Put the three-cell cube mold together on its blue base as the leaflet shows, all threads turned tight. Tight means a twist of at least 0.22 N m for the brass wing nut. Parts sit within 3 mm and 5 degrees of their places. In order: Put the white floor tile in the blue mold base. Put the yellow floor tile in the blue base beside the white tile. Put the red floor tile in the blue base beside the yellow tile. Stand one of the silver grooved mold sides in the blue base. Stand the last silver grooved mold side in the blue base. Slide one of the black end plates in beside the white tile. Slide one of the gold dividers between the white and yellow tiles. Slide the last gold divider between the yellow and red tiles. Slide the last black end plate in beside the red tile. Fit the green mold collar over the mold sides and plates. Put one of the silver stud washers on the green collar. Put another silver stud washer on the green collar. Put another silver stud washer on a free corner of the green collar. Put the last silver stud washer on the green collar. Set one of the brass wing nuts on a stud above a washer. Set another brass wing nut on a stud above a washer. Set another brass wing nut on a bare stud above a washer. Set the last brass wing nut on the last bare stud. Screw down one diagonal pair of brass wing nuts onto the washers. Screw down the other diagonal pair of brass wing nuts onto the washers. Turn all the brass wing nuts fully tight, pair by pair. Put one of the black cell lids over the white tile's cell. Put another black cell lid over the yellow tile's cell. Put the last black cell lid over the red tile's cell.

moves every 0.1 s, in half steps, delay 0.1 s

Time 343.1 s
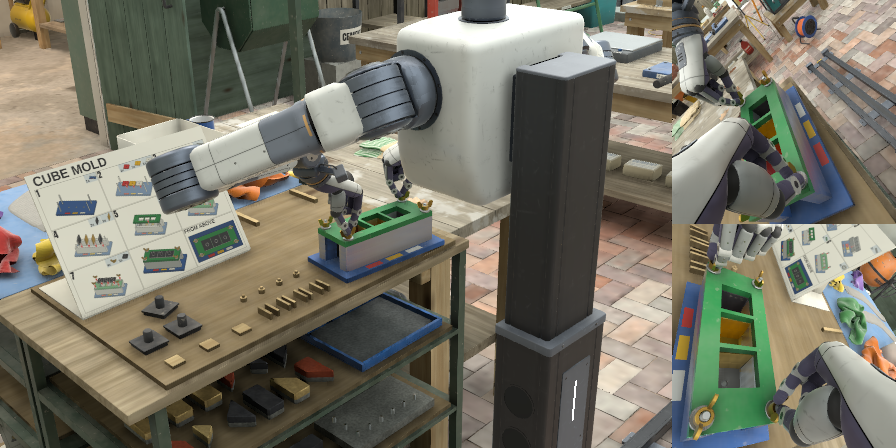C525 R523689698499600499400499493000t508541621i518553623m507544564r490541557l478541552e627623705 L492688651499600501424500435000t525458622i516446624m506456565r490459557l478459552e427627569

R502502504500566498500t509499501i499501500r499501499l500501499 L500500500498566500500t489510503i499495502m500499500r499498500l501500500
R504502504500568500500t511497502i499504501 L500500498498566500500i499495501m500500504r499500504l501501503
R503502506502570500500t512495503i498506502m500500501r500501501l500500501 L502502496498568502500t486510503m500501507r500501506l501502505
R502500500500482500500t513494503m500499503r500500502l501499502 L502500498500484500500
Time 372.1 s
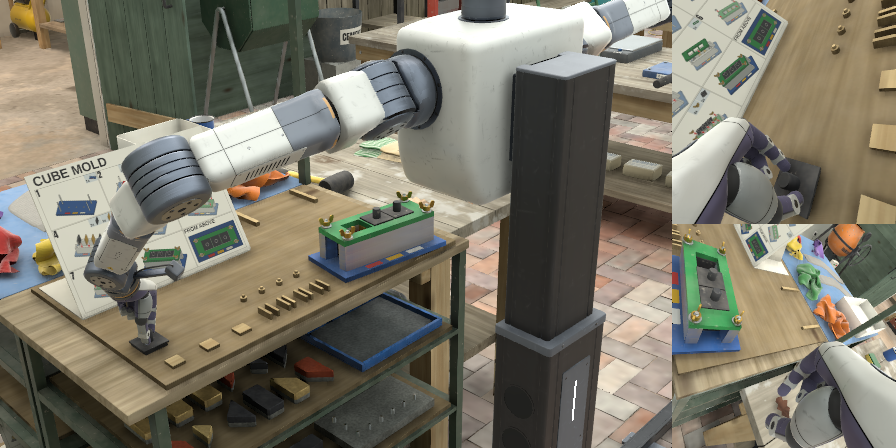C525 R565668720500600500401500511011t515529625i515566626m507544574r490540566l479539560e655585687 L400708586500600499499499400011t515472624i515435626m507457574r490460566l479461559e434606514

Lt500496500i501507500
Lt500496500
Lt500497499i501505498
Lt500492497i501509496m500500498r500500498l500500498
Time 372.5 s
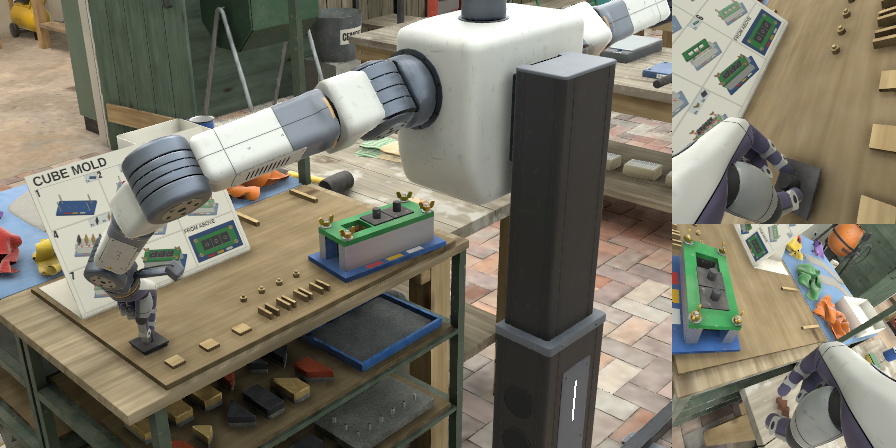C525 R565668720500600500401500511011t515529625i515566626m507544574r490540566l479539560e655585687 L400708586500600499499499400007t515470625i516440627m507456574r490460566l479461559e434606514

Lt501489497i502511496m500500497r500500497l501500497
Lt501489497m500500497
Lm500500497r500500497l501499497
Lm500500497r500500497
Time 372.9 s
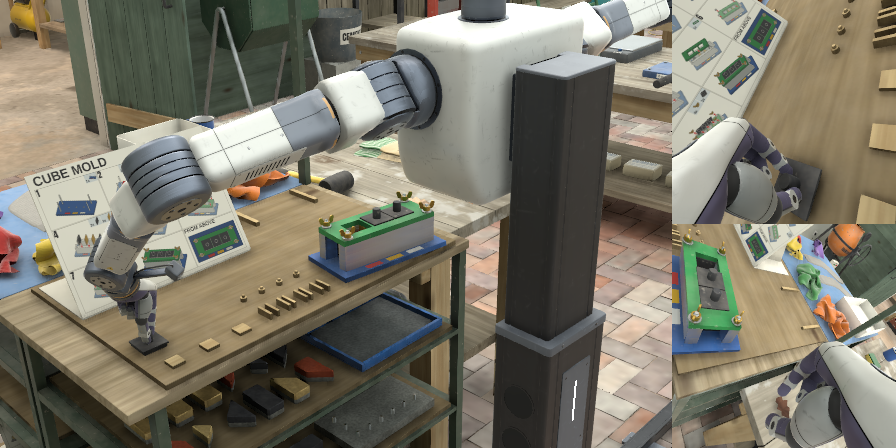C525 R565668720500600500401500511011t515529625i515566626m507544574r490540566l479539560e655585687 L400708586500600499499499400005t515469624i516441626m507456571r490460563l479461557e434606514

L504488502m500500497l500500498
L509466507m500500497r500500497l500500498
L531450526500502500500
L566452556500504500500m500500497r500499497l500499498
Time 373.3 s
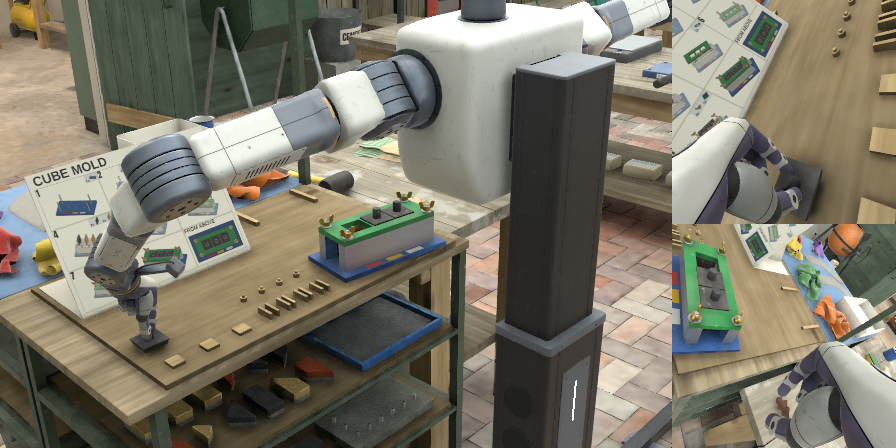C525 R565668720500600500401500511011t515529625i515566626m507544574r490540566l479539560e655585687 L400705586500600499499499400005t515469624i517441626m507456568r490460560l479460554e435605513

L596458579500504500500
L609464589500504500500t502489497m500500497l500499498
L611466591500504500500m500499498r499499499
L609466590502506500500
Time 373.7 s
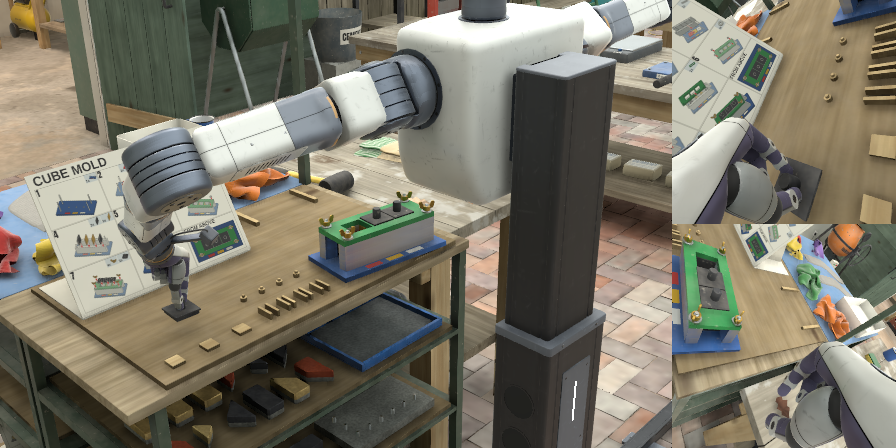C525 R565668720500600500401500511011t515529625i515566626m507544574r490540566l479539560e655585687 L417697599500600499496499400005t515469624i517441626m507456565r490459557l478459552e435602512

L607466588
L609468589500504498500m500500499r500498499l500499500e472520553
L611468589500504498500e470528571
L609466590500504500500e469532579
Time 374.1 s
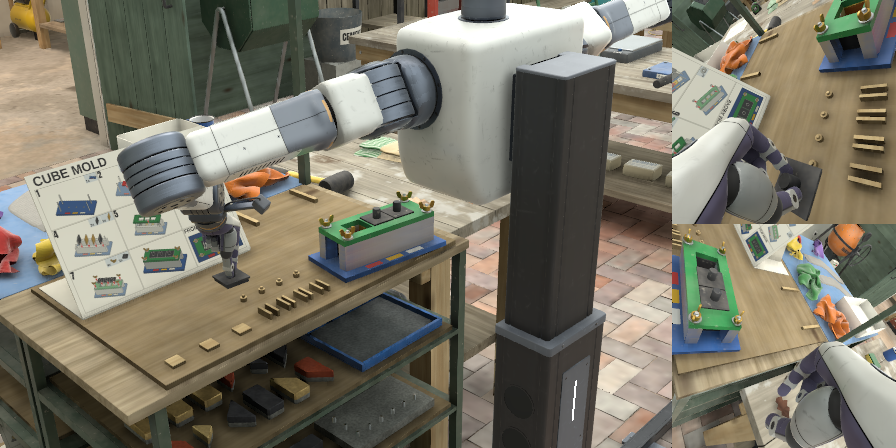C525 R565667720500600500401500511011t515529625i515566626m507544574r490540566l479539560e655585687 L439690617500600500493500400006t516469624i517441626m507455563r490458556l478459551e431606520

L611466591500504500500
L609466590500504500500
L609466589500504498500
L609466589500504500500
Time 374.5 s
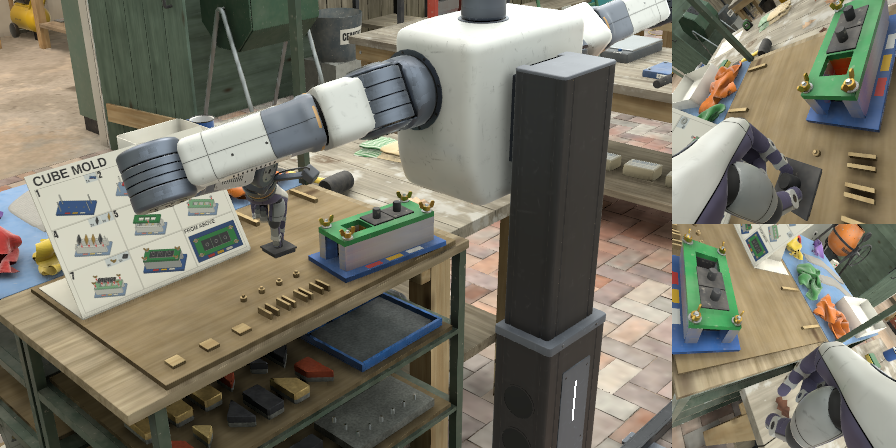C525 R565667720500600500401500511011t515529625i515566626m507544574r490540566l479539560e655585687 L461684635500600499489499401006t516469624i517441626m507455563r490457556l478458551e425614538

L609468589500504500500e501536639
L609468589500504500500e512528648
L603478584502504500500
L598502577500504500500
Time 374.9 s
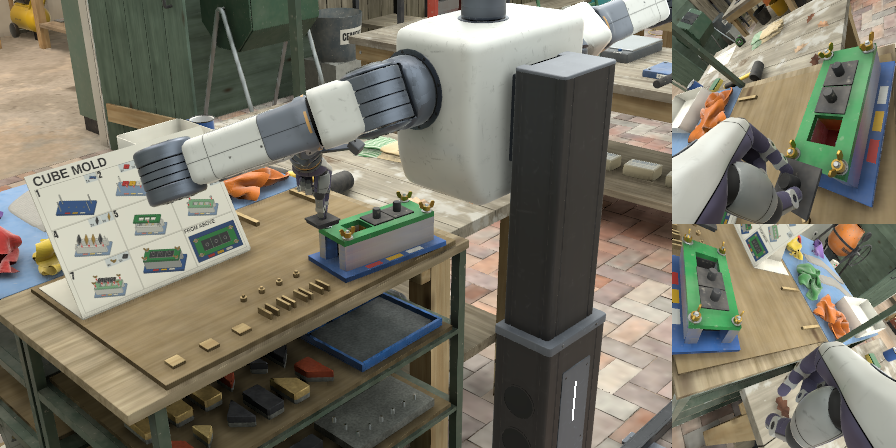C525 R565667720500600500401500511011t515529625i515566626m507544574r490540566l479539560e655585687 L483677653500600499487499401006t516469624i517441626m507455563r490457556l478458551e425622566

L574528558500504500500
L539548530
L511546509
L500526498
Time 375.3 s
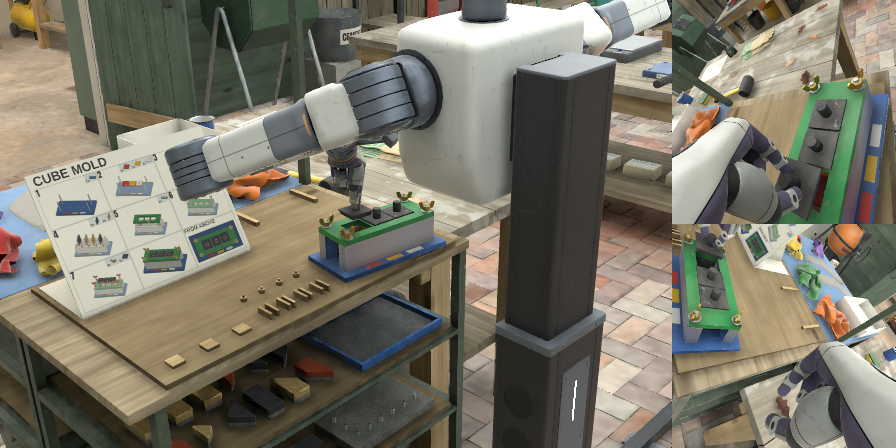C525 R565668720500600500401500511011t515529625i515566626m507544574r490540566l479539560e655585687 L498681665500600499484499401006t516469624i517441626m507455563r490457556l478458551e432629585

L498508498
hold
hold
hold
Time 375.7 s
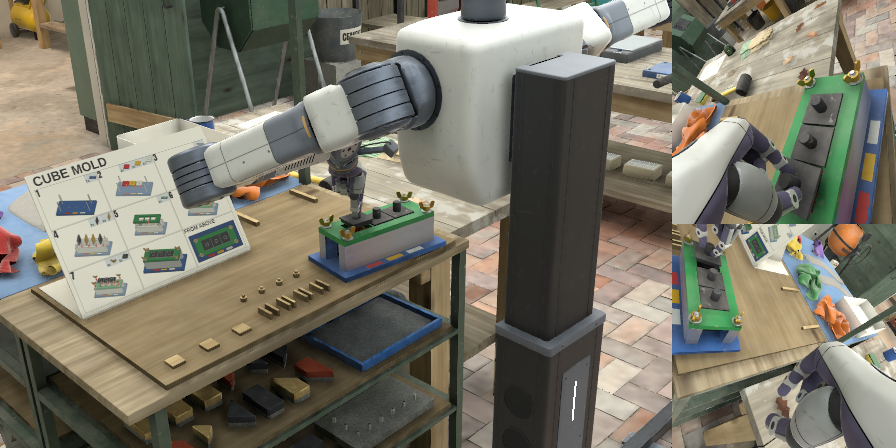C525 R565667720500600500401500511011t515529625i515566626m507544574r490540566l479539560e655585687 L498685665500600499484499401006t516469624i517441626m507455563r490457556l478458551e433631584

L500500504502496500500
L499500508502494500500
L499504508
L500508504
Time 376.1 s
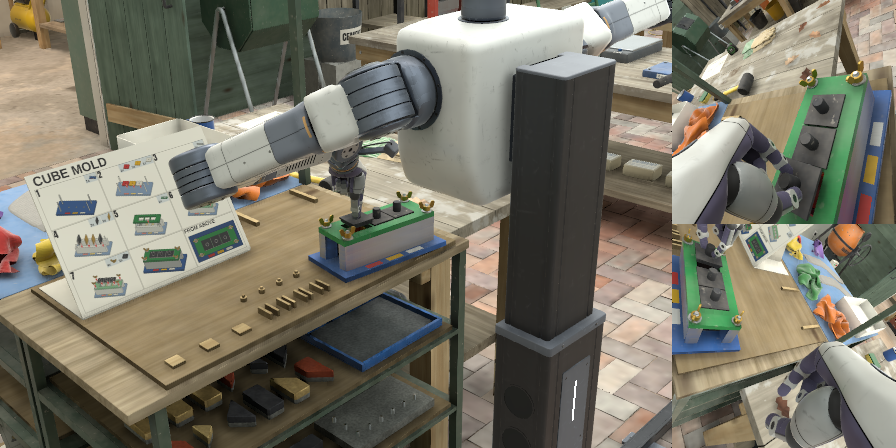C525 R565668720500600500401500511011t515529625i515566626m507544574r490540566l479539560e655585687 L498685666500600500486500401006t516469624i517441626m507455563r490457556l478458551e433632584

L500512502t503489497i501510497
L500510500e500500500
L500510500
L500510500
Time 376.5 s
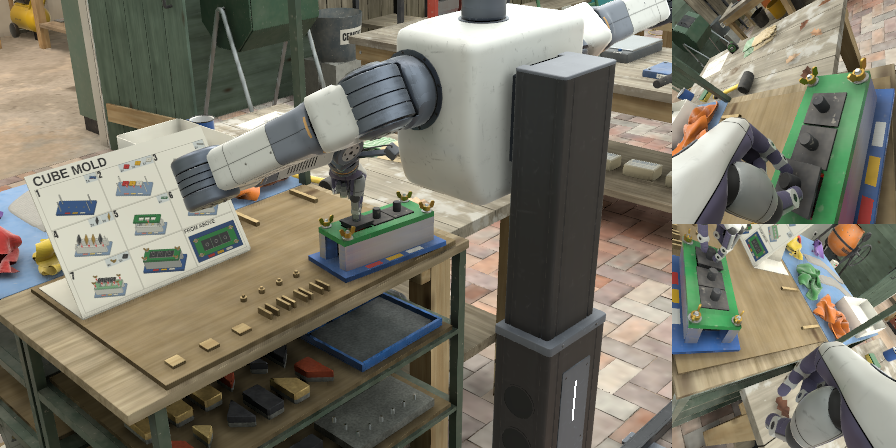C525 R565668720500600500401500511011t515529625i515566626m507544574r490540566l479539560e655585687 L498687667500600500487500401006t517469624i516441626m507455563r490457556l478458551e434633584

L500512500
L500498500t500490497
hold
hold
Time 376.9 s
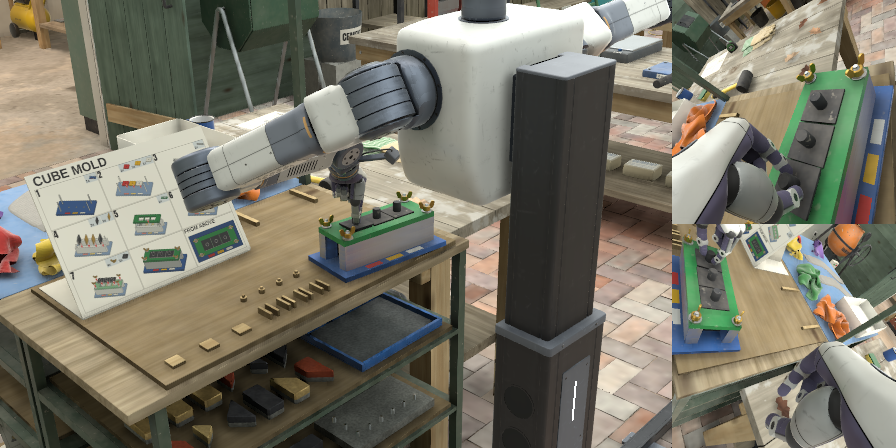C525 R565668720500600500401500511011t515529625i515566626m507544574r490540566l479539560e655585687 L497688666500600500487500401005t517468624i516441626m507455563r490457556l478458551e434633584

hold
hold
hold
L500494498
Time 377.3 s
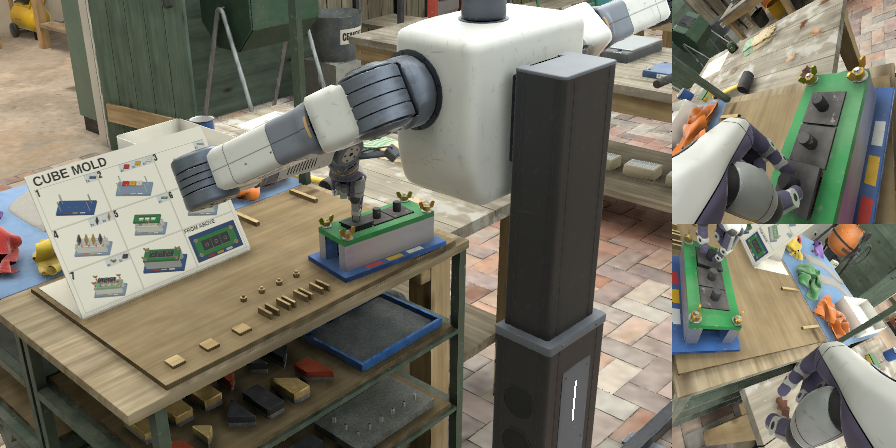C525 R565668720500600500401500511011t515529625i515566626m507544574r490540566l479539560e655585687 L497687667500600500487500401005t517468624i516441626m507455563r490457556l478458551e434633584

L500490498
hold
hold
hold
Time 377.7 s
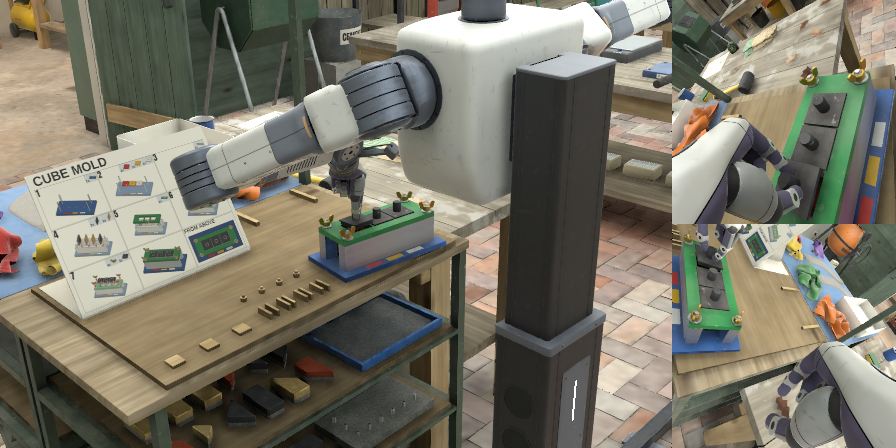C525 R565668720500600500401500511011t515529625i515566626m507544574r490540566l479539560e655585687 L497686666500600500487500401005t517468624i516441626m507455563r490457556l478458551e434632584

L500500500502500500500
L500500500506504503500
L500502498508506505500
L500504498506506505500
L500508500
